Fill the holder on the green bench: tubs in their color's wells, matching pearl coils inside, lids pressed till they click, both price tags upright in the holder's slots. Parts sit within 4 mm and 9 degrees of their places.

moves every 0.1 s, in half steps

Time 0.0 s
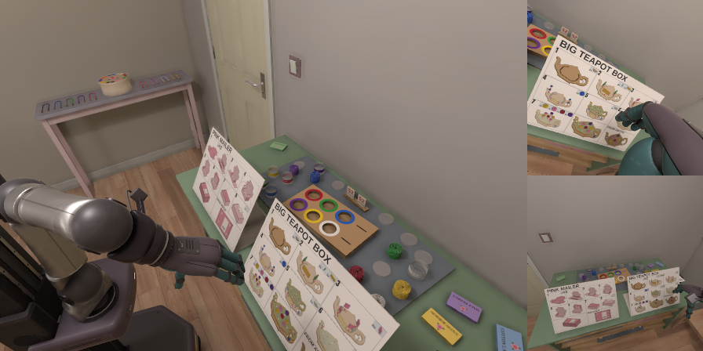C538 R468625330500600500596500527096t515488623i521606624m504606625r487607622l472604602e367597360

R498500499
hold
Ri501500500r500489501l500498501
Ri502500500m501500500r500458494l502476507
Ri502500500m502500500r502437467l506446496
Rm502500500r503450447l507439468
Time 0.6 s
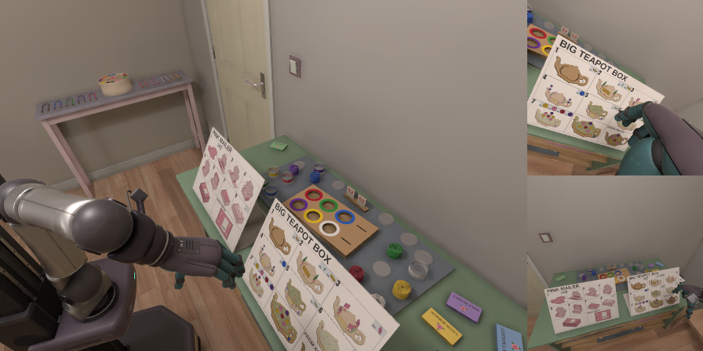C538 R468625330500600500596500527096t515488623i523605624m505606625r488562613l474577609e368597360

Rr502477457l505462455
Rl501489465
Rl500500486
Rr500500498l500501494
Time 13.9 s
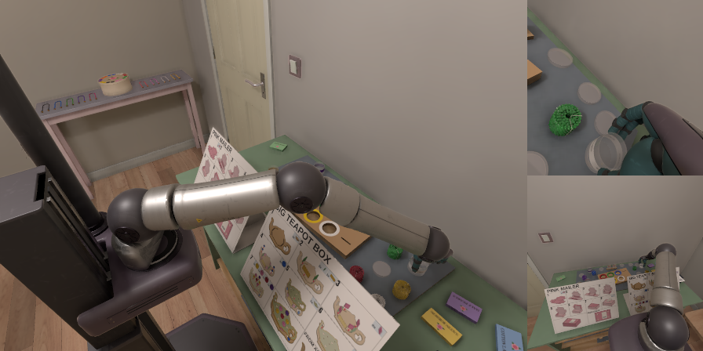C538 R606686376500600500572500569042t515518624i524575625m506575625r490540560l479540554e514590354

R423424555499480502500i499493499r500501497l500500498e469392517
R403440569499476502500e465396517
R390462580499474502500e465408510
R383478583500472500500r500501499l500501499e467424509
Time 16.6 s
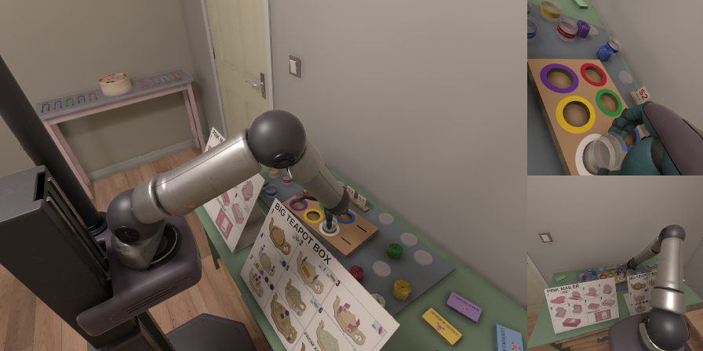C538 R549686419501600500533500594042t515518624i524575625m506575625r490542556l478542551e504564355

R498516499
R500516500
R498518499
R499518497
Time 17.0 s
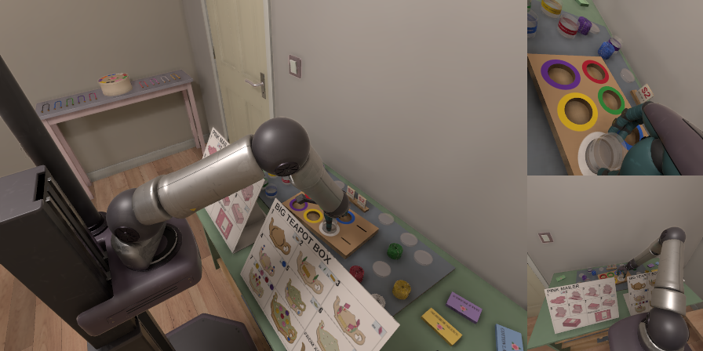C538 R549689419501600500533499594042t515518624i524575625m506575625r490542556l478542551e505566354

R498516499t501510499i499495500m500495499r500501500
R498510499t500503500i500498500m500498500
Rt500499500i500501500m500501500r500499500
Rt500497500i500503500m500503500r500499500
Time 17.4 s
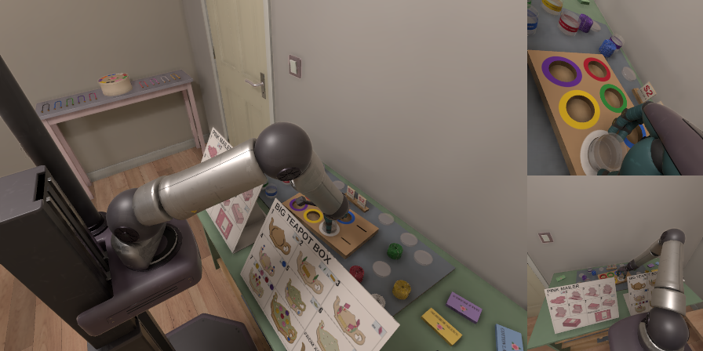C538 R549691419501600500533499594045t515516625i524577626m506576626r490542556l478542551e506568353

Rt500495500i500505500m500505500
Rt500494500i500506500m500507500r500500503l500499504
Rt500496500i500504500m500504500r500499504l500499503
Rt500499500r500499507l501498506
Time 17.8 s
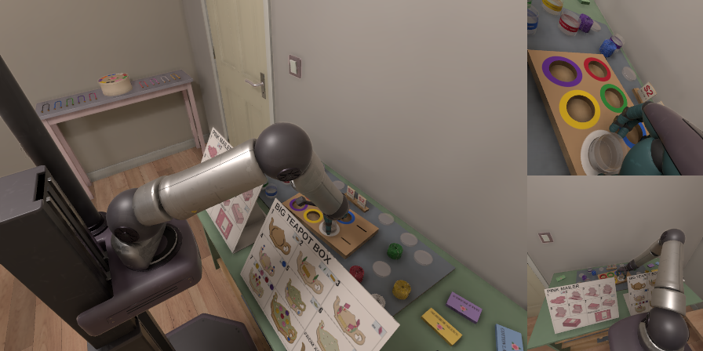C538 R549691419501600500533499594056t515511625i524582626m506582626r490541560l478541554e506568353

R498496499l500499503
R498482499r500500504l500500503
R499464506t500498500i500502500m500502500r500500502l500500502e484468521
R500448532500506500500r500500502e477458544
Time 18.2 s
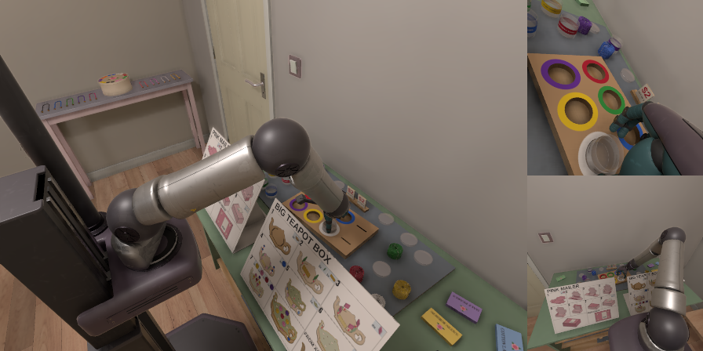C538 R549688419501600500533499594058t515511625i524583626m506583626r490540565l478540558e506567354

R501444567500512500500e472456574
R502454600500518500500r500500501l501500501
R502468621500522500500
R502482633500524500500
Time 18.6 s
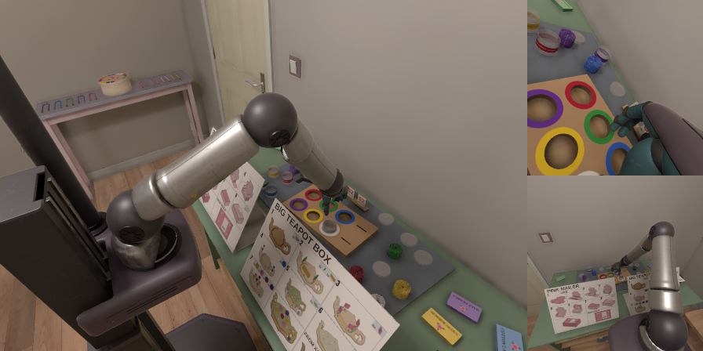C538 R549681435501600500542499591060t515509625i524584626m506584626r490540566l479540559e501561367

R503490635500528500500
R503496635500528500500
R503498635500530500500
R503498635501530498500
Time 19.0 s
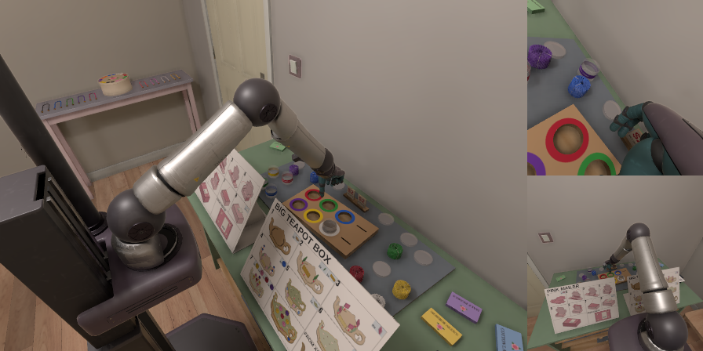C538 R551681457500600500556500583060t515509625i524584626m506584626r490540566l479540559e494562391

R503496635501530498500
R503496635501530498500
R505496636501530498500
R504498638501528498500
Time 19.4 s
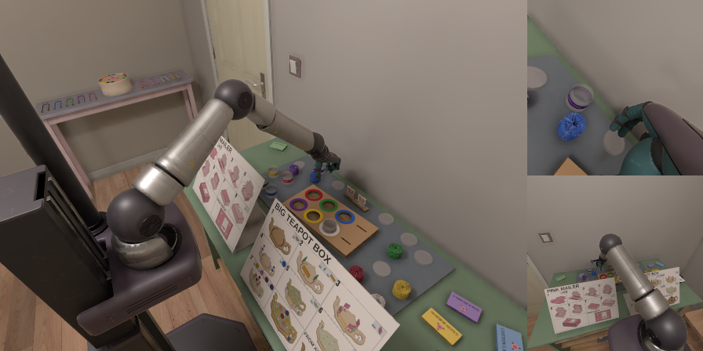C538 R552681479500600500569500572060t515509625i524584626m506584626r490540566l479540559e479572418

R502500637501528498500
R502506630501524498500
R500514617500520500500
R498522589500516500500
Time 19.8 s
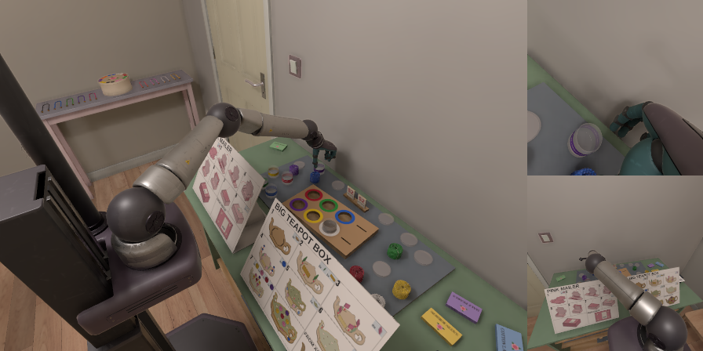C538 R553682501500600500578500562060t515509625i524584626m506584626r490540566l479540559e467593433

R497526558
R498518529503506499500
hold
R500500500
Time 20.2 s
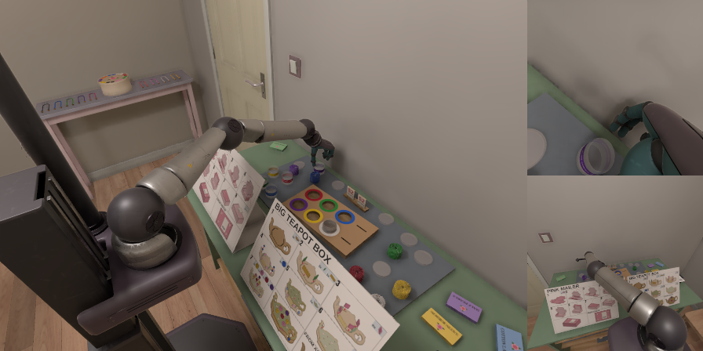C538 R553685506500600500580500560060t515509625i524584626m506584626r490540566l479540559e468604433

hold
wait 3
R499496495
hold
R499496495
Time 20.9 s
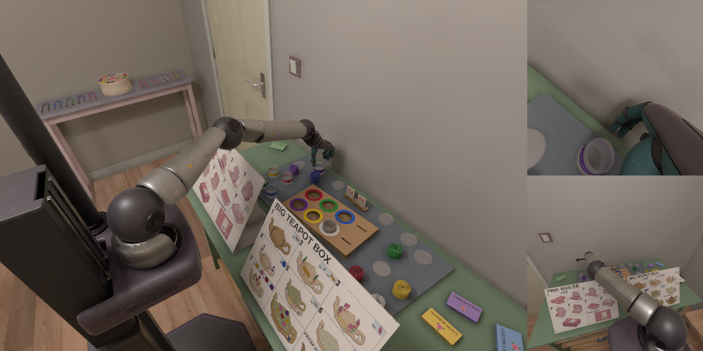C538 R553685506500600500580500560060t515509625i524584626m506584626r490540566l479540559e468604433

hold
hold
R497514498
R497532498m500499500
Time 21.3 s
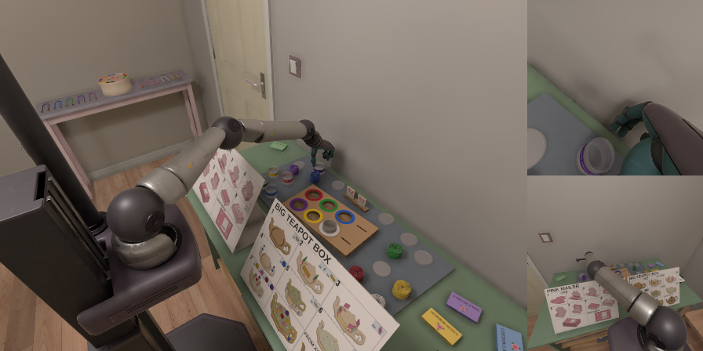C538 R552686506500600501580499560060t515509625i524584626m506584626r490540566l479540559e468604433

R497542498t500504500i500498500m500497500
R498540496497502501500t500503500i500497500
R498526496t500504500i500498500
Rt500499500i500500499
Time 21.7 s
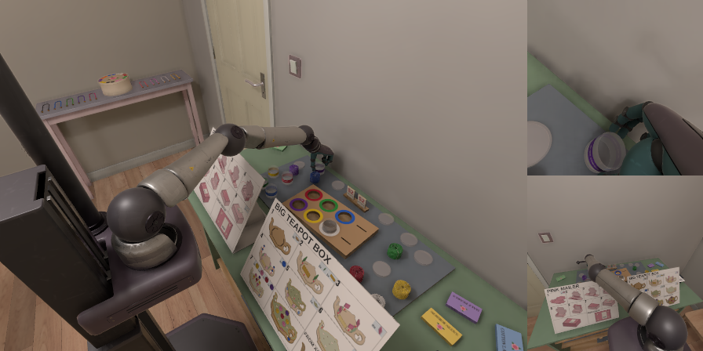C538 R552693506500600499581501559054t515513625i524582626m506581626r490540566l479540559e469609433

Rt500500499i500499500
Rt500505500i500494500m500495500
Rt500510500i500490500
Rt500505500i500495500m500494500
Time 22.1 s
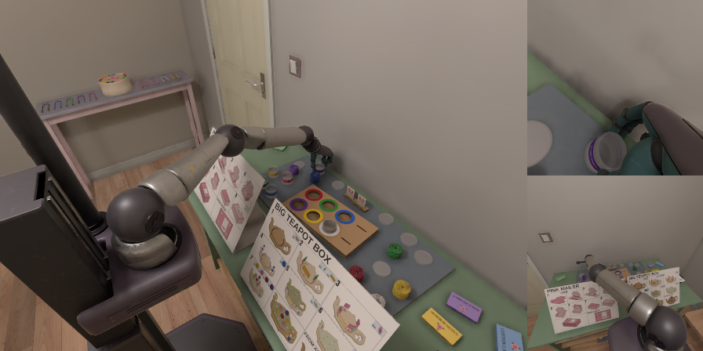C538 R552693506500600499581501559044t515517625i524576625m506577626r490540566l479540559e469610433

R499498497t500499500i500499500m500494500
Rt500503499i499498499m500498499
Rt501510499i499495500m500498499r500500498l500500498
R499494497503498499500t501515498i499494499m500497498r500500497
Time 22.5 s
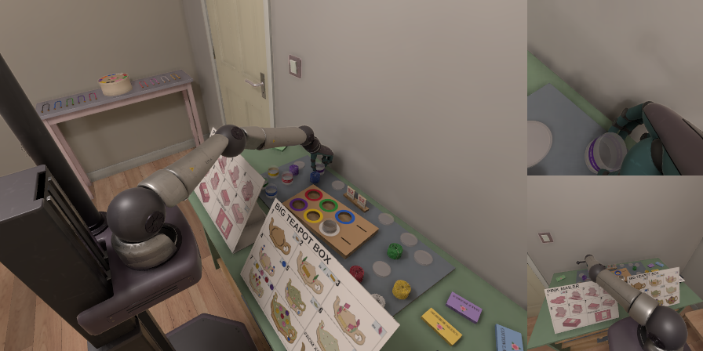C538 R552693506500600499581501559043t515517624i524576625m506575625r490540565l479540558e469610433

R498478496503494499500m500496498l501500497
R499456495500488500500t501513498i499492499m500494499r500500497
R497428489500478500500r500500497l501501498e497432498
R493412480500466500500l500500498
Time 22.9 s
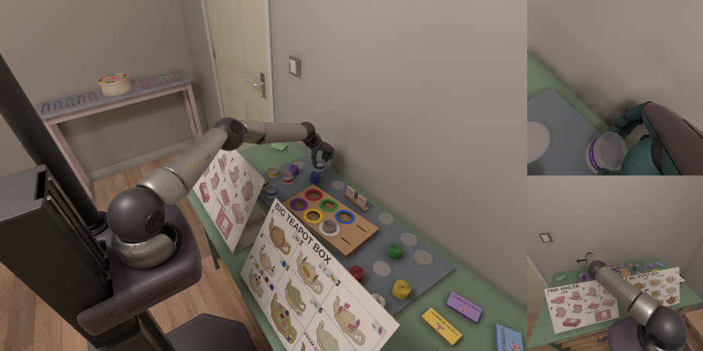C538 R552686506500600500576500565042t515518624i524576626m506575625r490540561l479540555e469604433

R483420461500458500500t501513498r500500497l500500498
R473440446500452500500
R465466432500452500500r500501497l500501498
R461484427500450500500
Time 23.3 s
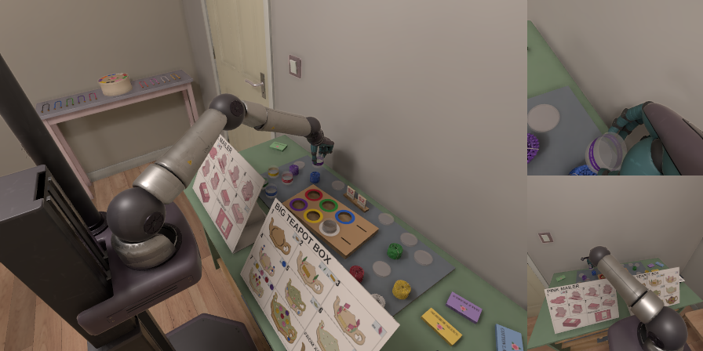C538 R548677497500600500557500582042t515518624i524576626m506575625r490541558l479541553e471585428

R459494426499450502500
R461498427499450502500r500501498l500501498
R463498428499450502500e545450438
R465498429500450500500
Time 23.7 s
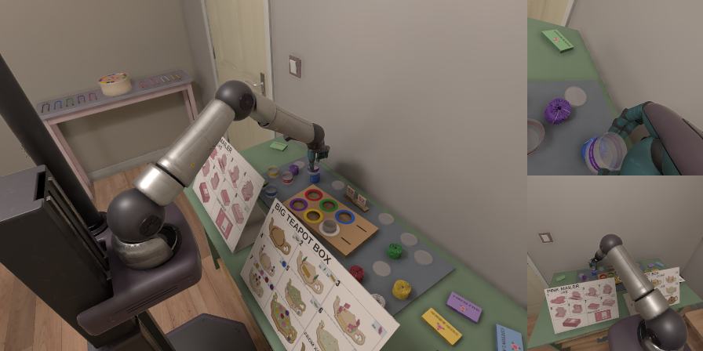C538 R542677486500600499532501595042t515518624i524576626m506575625r490542556l478542551e479572417

R466496430500450500500r499502499
R466496430502452501500
R466496427502452501500
R464498426500452500500
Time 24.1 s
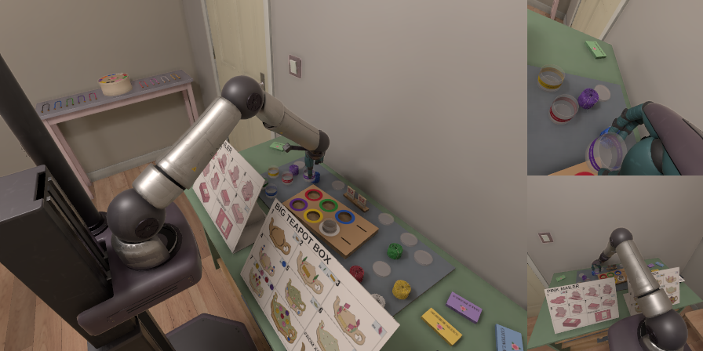C538 R536676475500600500505500600042t515518624i524576626m506575625r490543556l478542551e485566408

R465498425500450500500
R463500424499452502500
R462500418499452502500e516484463
R458502416499452502500e514484467
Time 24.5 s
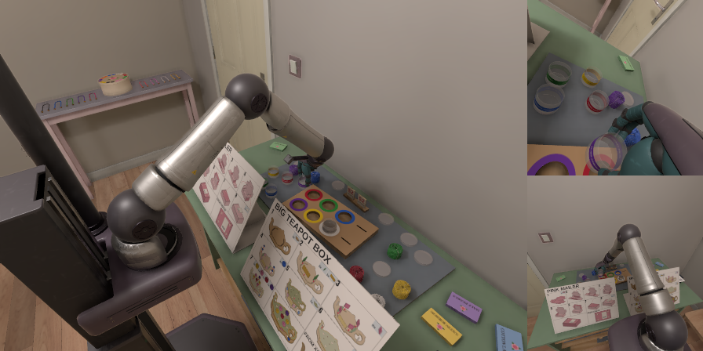C538 R530677462500600500478501598042t515518624i524576626m506575625r490543556l478542551e489563400

R457518413500452500500e517494470
R461532420502456501500
R473546443500470500500
R486546469499484502500
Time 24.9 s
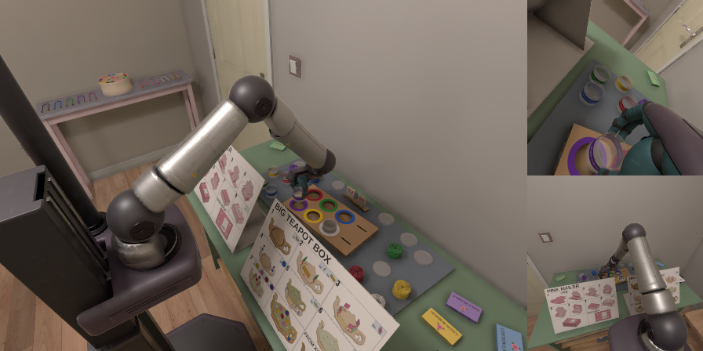C538 R524682451501600500457500590042t515518624i524576626m506575625r490543556l478542551e492562395

R494534487
hold
R499504497
hold
hold
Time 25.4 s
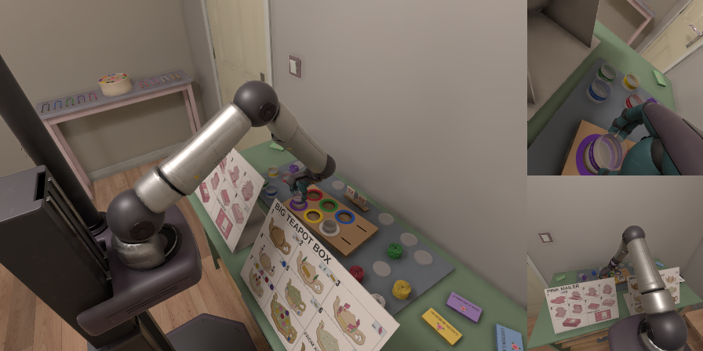C538 R524685450500600499456501590042t515518624i524576626m506575625r490543556l478542551e494565396

hold
hold
R498498499
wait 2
R500504500502500501500
R502510501
R503514499
